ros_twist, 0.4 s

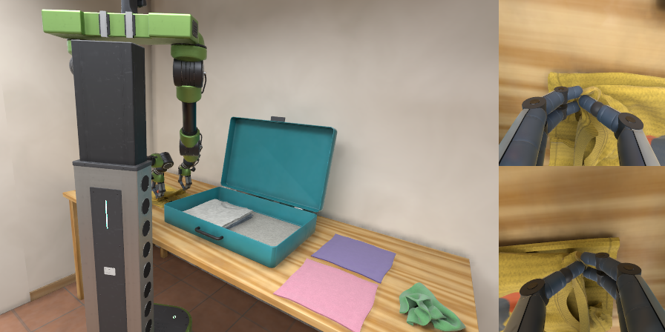R 596 -27 59, 0 0 -100, -46 -89 0, 0, tips 0 -5 141, 12 7 144, -12 8 145. L 412 70 59, 0 0 -100, 46 89 0, 0, tips 0 4 141, 12 -7 144, -12 -8 145. Base. Camera -1094 -620 636, 97 10 -23, 12 -99 6

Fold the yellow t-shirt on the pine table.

right_twist: {linear: {x: -0.009, y: -0.026, z: -0.017}, angular: {x: 0.00, y: 0.00, z: 0.00}}
right_gripper: {position: 0.000}
right_thumb: {thumb_x: 0.000, thumb_y: 0.000, thumb_z: 0.000}
right_index: {index_x: 0.000, index_y: 0.000, index_z: 0.000}
right_middle: {middle_x: 0.000, middle_y: 0.000, middle_z: 0.000}
left_twist: {linear: {x: -0.015, y: -0.020, z: -0.018}, angular: {x: 0.00, y: 0.00, z: 0.00}}
left_gripper: {position: 0.000}
left_thumb: {thumb_x: 0.000, thumb_y: 0.000, thumb_z: 0.000}
left_index: {index_x: 0.000, index_y: 0.000, index_z: 0.000}
left_middle: {middle_x: 0.000, middle_y: 0.000, middle_z: 0.000}
cmd_vel: {linear: {x: 0.000, y: 0.000}, angular: {z: 0.000}}
